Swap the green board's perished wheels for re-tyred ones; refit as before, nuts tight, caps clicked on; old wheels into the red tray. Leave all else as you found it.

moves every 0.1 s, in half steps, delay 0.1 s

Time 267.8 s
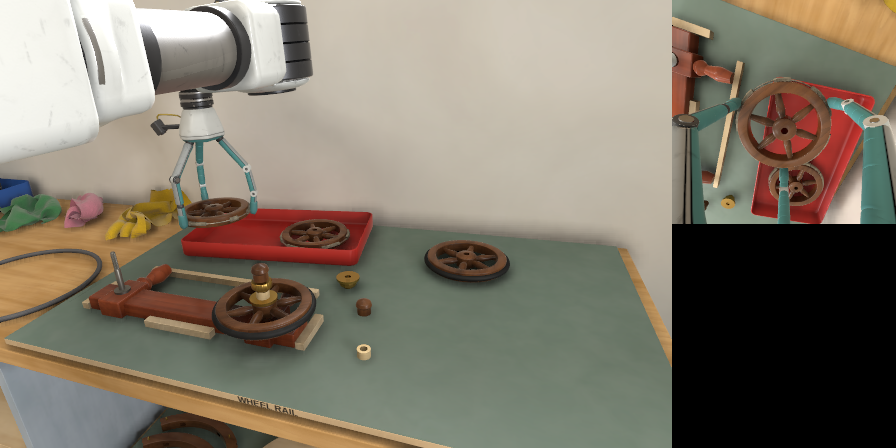C522 R436579465500600498555501583142t500423700i567539701m433539700e480501386

R537530570501524498500
R524526548502518497500
R511516526
R504506511504504498500
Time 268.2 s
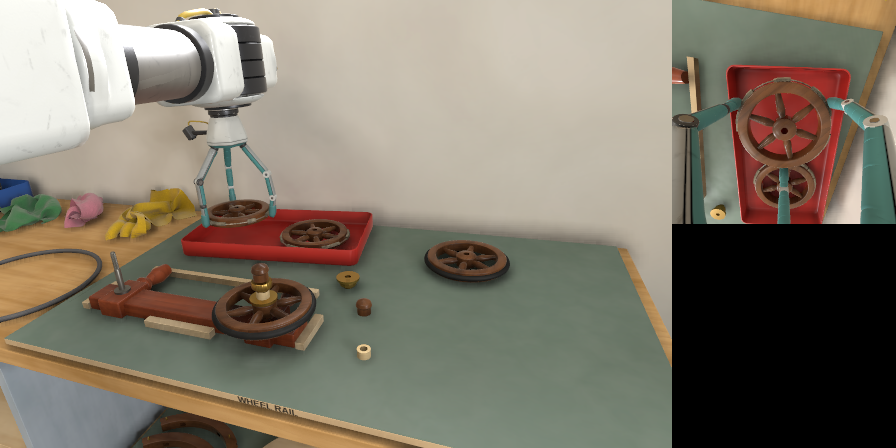C522 R443585477500600498567501574142t500423700i567539701m433539700e465505391

hold
R500498497
hold
hold
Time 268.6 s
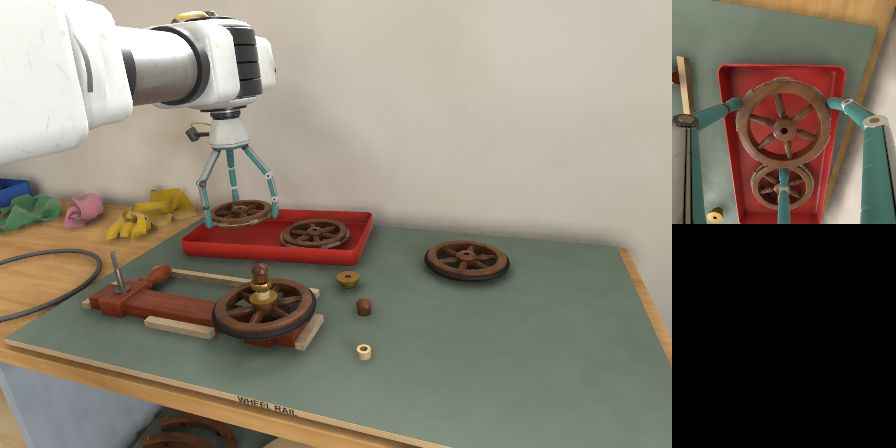C522 R444585478500600499567500574142t500423700i567539701m433539700e464506391

hold
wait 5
R496510495
R496524495
R496542495
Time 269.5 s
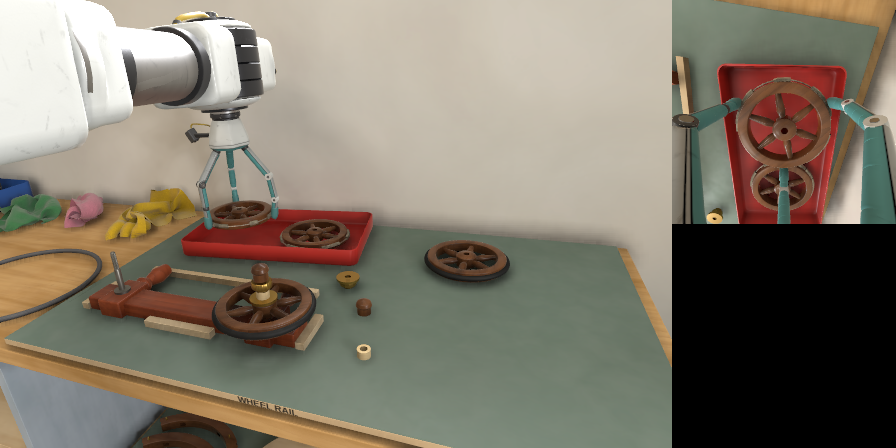C522 R444587478500600500567500574142t500423700i567539701m433539700e464507391

R497546498
R497540498
R498530496
R498516496
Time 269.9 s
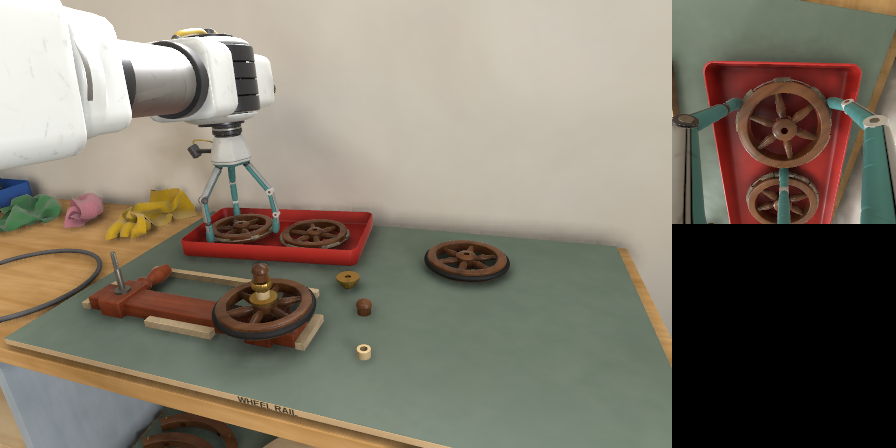C522 R444595478500600499567500574142t500423700i567539701m433539700e462511391

hold
hold
R498500496500502500500t500510502i489494502m512492502
R498500496500504500500t500499500i500500501m500500501
